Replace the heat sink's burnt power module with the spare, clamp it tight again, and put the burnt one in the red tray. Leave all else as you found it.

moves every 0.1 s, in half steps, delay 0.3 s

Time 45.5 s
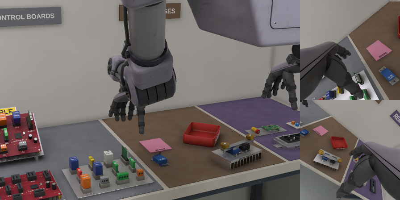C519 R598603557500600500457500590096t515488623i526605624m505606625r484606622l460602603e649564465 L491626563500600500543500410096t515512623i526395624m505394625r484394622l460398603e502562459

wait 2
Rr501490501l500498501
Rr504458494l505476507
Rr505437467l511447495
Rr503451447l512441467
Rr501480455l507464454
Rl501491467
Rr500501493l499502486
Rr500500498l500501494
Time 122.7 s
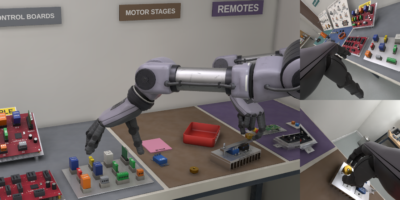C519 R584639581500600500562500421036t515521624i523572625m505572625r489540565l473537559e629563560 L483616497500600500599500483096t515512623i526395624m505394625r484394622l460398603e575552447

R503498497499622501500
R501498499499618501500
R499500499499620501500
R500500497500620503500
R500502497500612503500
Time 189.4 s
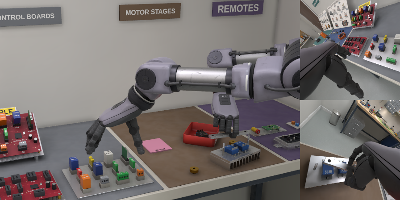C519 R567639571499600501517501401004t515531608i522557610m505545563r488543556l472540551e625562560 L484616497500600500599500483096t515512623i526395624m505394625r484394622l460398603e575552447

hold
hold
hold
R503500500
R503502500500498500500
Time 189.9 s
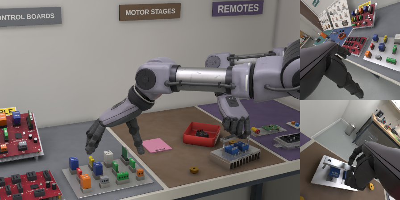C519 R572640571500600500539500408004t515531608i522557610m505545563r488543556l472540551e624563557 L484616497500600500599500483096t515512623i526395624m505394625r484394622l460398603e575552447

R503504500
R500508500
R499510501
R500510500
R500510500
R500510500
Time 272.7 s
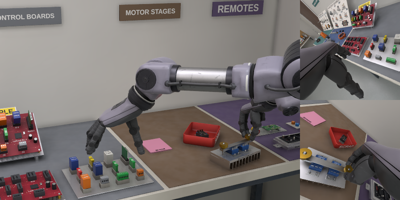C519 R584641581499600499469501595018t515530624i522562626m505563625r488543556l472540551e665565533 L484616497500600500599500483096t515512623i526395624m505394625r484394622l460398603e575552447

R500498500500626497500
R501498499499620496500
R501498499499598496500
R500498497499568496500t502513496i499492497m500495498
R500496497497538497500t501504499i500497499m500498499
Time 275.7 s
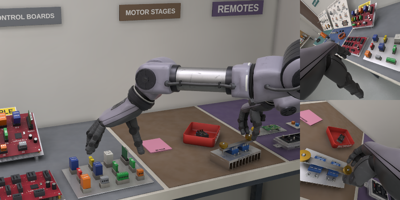C519 R584640580501600500455500589035t515522624i523572625m505572625r489540566l473537560e668564534 L484616497500600500599500483096t515512623i526395624m505394625r484394622l460398603e575552447

R500498500499440504500
R499504499499466501500i500496500m500495500
R500510500t500503500i500496500m500496500
Rt500503500i500496500m500496500
Rt500503500i500496500m500495500
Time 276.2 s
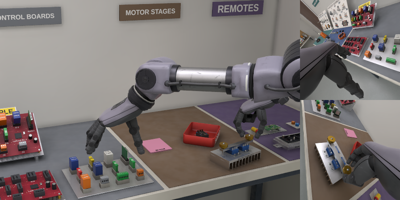C519 R584640580500600501405499531029t515525624i522569625m505569625r489540566l473537560e677556550 L484616497500600500599500483096t515512623i526395624m505394625r484394622l460398603e575552447

Rt500503500i500496500m500495500
Rt500499500i500495500m500501500
Rt500508498i500497499m500497498r500500499l500500499
R501502501499506499500t502519494i499492497m500491496r500500497l500500498
R501504501497514500500t502523492i499490496m500489495l500500497
R500506500497526500500t502519494i499491497m500491496r500500497
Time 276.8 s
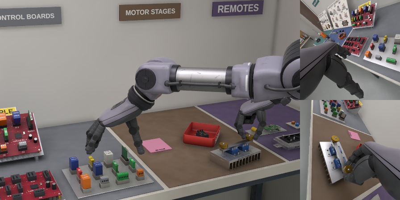C519 R584641580500600501403500525021t515527624i522563626m505564626r489540566l473537560e676556551 L483616497500600500599500483096t515512623i526395624m505394625r484394622l460398603e575552447

R500506500500534500500t503520493i499490497m500490496r500500497l500500498
R500506500501538499500t503523492i499489496m500489496l500500498
R500504500500540500500t504526490i499487496m500487495r500500497l500500498
R500504500500540500500t504528490l500500498
R501504501500540500500r500501497l500501498
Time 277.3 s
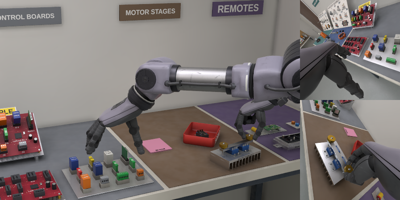C519 R584641580500600499408500540018t514530624i522562625m505562624r489541562l473537556e675557548 L484616497500600500599500483096t515512623i526395624m505394625r484394622l460398603e575552447

R501506501501540499500t505528489l500501498
R501506501501540499500
R501504501500532500500r500501498l500501498
R501504501500524500500
R501504501500516500500
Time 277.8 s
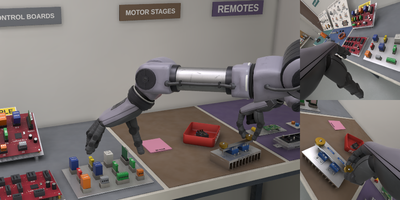C519 R584641580499600499427500568017t514530624i522562625m505562625r488541558l473538553e673561540 L484616497500600500599500483096t515512623i526395624m505394625r484394622l460398603e575552447

R501504501500514500500
R501504501499514499500t507528489i499487495r500501500l500501500
R501504501500514497500
R501504501501514499500
R501506501500514500500
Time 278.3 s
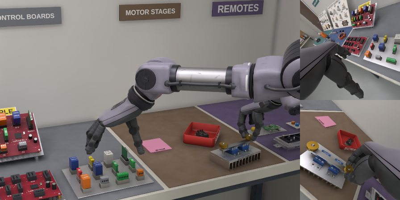C519 R584641580499600500442500581017t513530624i522562625m505562625r488542556l472539551e671562537 L484616497500600500599500483096t515512623i526395624m505394625r484394622l460398603e575552447

R501504501500514500500
R501504501500514500500
R503504500500516500500
R501504501500516500500
R501506501499514499500
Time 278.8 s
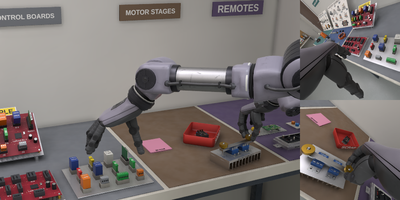C519 R584641580499600500451500587017t514530624i522562625m505562625r488543556l472540551e669563535 L484616497500600500599500483096t515512623i526395624m505394625r484394622l460398603e575552447

R501504501499514499500
R501504501500514500500
R503504500501514499500
R503504500501514499500
R501504501500516500500
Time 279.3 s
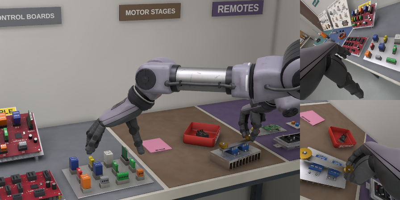C519 R584641580499600499462501593017t514530624i522562625m505562625r488543556l472540551e666565533 L484616497500600500599500483096t515512623i526395624m505394625r484394622l460398603e575552447

R501504501500524500500t508528489
R500500500500498500500
hold
hold
hold
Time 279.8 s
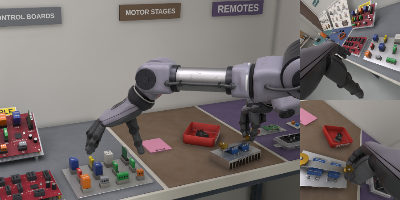C519 R584641580499600500475500597017t514530624i522562625m505562625r488543556l472540551e664566531 L484616497500600500599500483096t515512623i526395624m505394625r484394622l460398603e575552447

hold
R500500500t504522493i499490497m500491497
R500498500t501508498i500497499m500497499
Rt500499500i500501500m500500499
Rm500500499
Rt501499500m500500499
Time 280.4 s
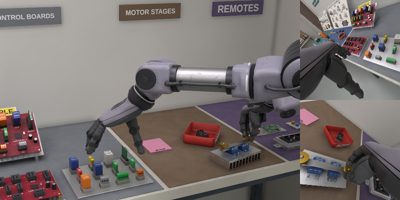C519 R584641580499600500470500595017t516530624i522562625m505562625r488543556l472540551e665565532 L484616497500600500599500483096t515512623i526395624m505394625r484394622l460398603e575552447

Ri500501500m500501500
Rt501498500i500503500m500503500
R500492500t500494500i501507500m500508500r500499503l500499502
R500476500t499494500i501507500r500497506l500498505
R497462497501496499500t499496500r500497507l501498505
R490456493501490499500r500499506l500499505
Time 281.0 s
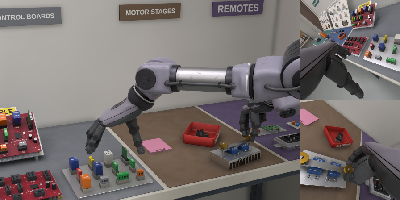C519 R584641580499600500470500595025t516526624i522566625m505566625r488543556l472540551e665565532 L484616497500600500599500483096t515512623i526395624m505394625r484394622l460398603e575552447

R478462483499476499500r500500504
R456476467499454499500l500500502
R437490453500434500500
R420498438500416500500t500501500r500500501l500500501
R419500440500414500500
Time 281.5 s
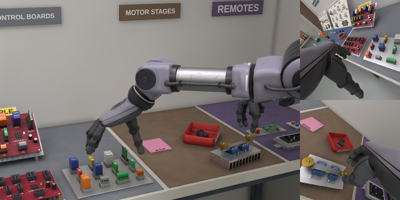C519 R581632578500600500459500591036t515521624i523572625m505572625r489540565l473538558e667564532 L484616497500600500599500483096t515512623i526395624m505394625r484394622l460398603e575552447

R431502450499428501500
R452508466499450501500
R476522481499472501500
R489526491499486501500
R497518497
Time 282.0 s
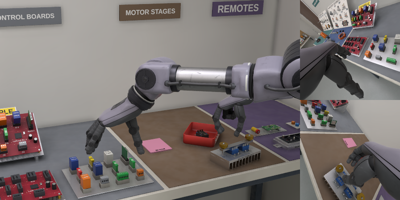C519 R563632565500600500412500548035t515522624i523572625m505572625r489540566l473538559e661567528 L483616497500600500599500483096t515512623i526395624m505394625r484394622l460398603e575552447

R500506500
hold
hold
R500512500
R500522500t500501500i500499500m500499500
R500528500t500504500i500496500m500496500
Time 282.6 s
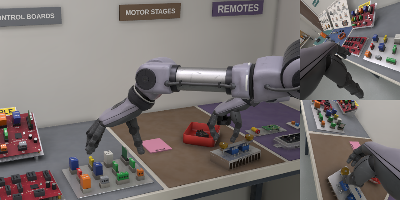C519 R561635563500600500408500540035t515522624i523572625m505572625r489540566l473538559e658568529 L484616497500600500599500483096t515512623i526395624m505394625r484394622l460398603e575552447

R500524500t500504500
R500516500501502499500t500504500i500496500m500496500
Rt500504500i500496500m500496500
R500500500500500500500i500496500m500496500
Rt500504500i500496500m500496500
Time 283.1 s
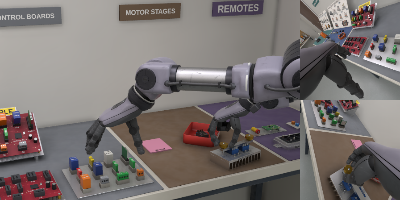C519 R561641563500600500408500540028t515525624i522569625m505569625r489540566l473538559e656568528 L484616497500600500599500483096t515512623i526395624m505394625r484394622l460398603e575552447

Rt500501500i500496500m500496500
Rt500505499i500498500m500499500
R503502500500502500500t501516495i499493498m500494497r500500498l500500498
R503504500500508500500t502526490i499488496m500489495r500500497
R500504500500516500500t503528489i499486495m500487494r500500497l500500497
R500506500501526499500i499485494m500486494r500500497
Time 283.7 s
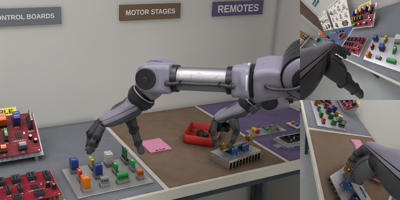C519 R561641563500600500409500540021t515529624i522564626m505564625r489540566l473538559e656568528 L484616497500600500599500483096t515512623i526395624m505394625r484394622l460398603e575552447

R500506503501536499500i499486495r500500497l500500498
R501504501500540500500t504527489r500500497l500500498
R503504503500540500500t504528489i499488496r500500497l500500498
R503504503500540500500
R503504503501540499500r500501497l500501498
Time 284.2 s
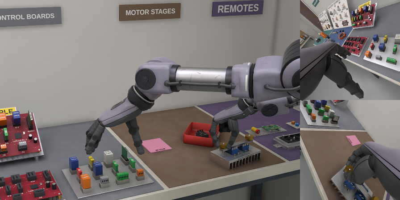C519 R560641563500600500419500558017t515531624i522562624m505564624r489540561l473538555e654569524 L483616497500600500599500483096t515512623i526395624m505394625r484394622l460398603e575552447

R503506503500540497500
R503504503500538497500
R504504501500530500500r500501499l500501498
R504506501500520500500
R504506501500516500500
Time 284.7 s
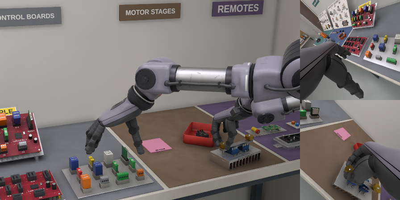C519 R560641563500600500443500582017t515531624i522562624m505564624r488541557l473539553e649570519 L483616497500600500599500483096t515512623i526395624m505394625r484394622l460398603e575552447

R504504501500514497500
R504504501500514497500
R504506501500514500500
R506506503500516500500
R504506501499516499500
